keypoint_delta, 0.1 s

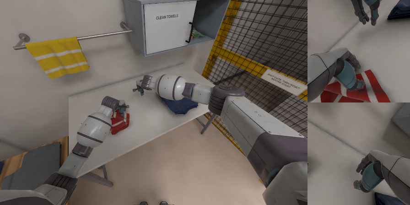R -114 650 716, -6 99 16, -37 -17 91, 32, tips 21 32 153, 30 84 155, 6 84 155. L -255 736 554, 1 100 -5, 10 -5 -99, 43, tips 20 -26 154, 30 -90 155, 6 -89 155. Base. Head 0 48. Camera 760, 0 74 67, 100 0 0

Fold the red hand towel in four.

R500499501501501495497500504t500499500i500500500m500500500 L500505499499500507500499495t501495500i500504500m500504500 B500500500
